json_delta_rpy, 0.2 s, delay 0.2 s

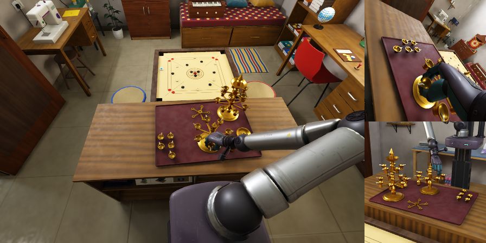R 396 -52 909, 5 5 -100, 78 63 7, 13, tips 16 34 124, 24 63 125, 6 61 125, -10 42 56, -22 42 51. Base. Head -6 54. Camera 14 145 1711, 58 -6 -81, -10 -100 0

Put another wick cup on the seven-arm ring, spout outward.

{"arm": {"grip": 0.37, "thumb": {"thumb_x": -0.1, "thumb_y": -11.3, "thumb_z": -0.1}, "index": {"index_x": -0.1, "index_y": 10.4, "index_z": 0.0}, "middle": {"middle_x": 0.0, "middle_y": 11.3, "middle_z": -0.1}, "ring": {"ring_x": -0.3, "ring_y": 0.2, "ring_z": 2.8}, "little": {"little_x": 0.4, "little_y": -1.2, "little_z": 1.8}}}
